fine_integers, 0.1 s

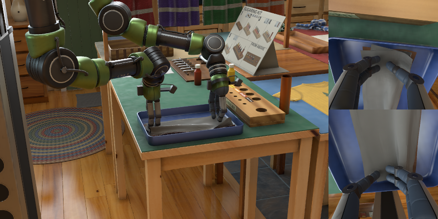R 363 54 829, -1 -2 -100, 11 -99 2, 12, tips 0 -15 145, 12 14 147, -12 14 147. L 594 70 829, 0 2 -100, 12 -99 -2, 12, tips 0 15 145, 12 -15 146, -12 -14 146. Base. Camera 256 -1268 1389, 10 93 -36, 99 -12 -3
36326,5421,82874,31155,1762,-116,1230,0,-1545,14542,1151,1403,14674,-1152,1389,14677,59416,7017,82878,-31132,-1850,26,1170,0,1472,14526,1152,-1462,14621,-1151,-1354,14609,0,0,0

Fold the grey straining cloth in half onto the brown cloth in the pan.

36326,5389,82721,31153,1762,-116,1287,0,-1573,14551,1151,1440,14687,-1151,1426,14689,59427,6982,82692,-31132,-1855,22,1179,0,1500,14535,1152,-1475,14616,-1152,-1329,14623,1,-8,-2
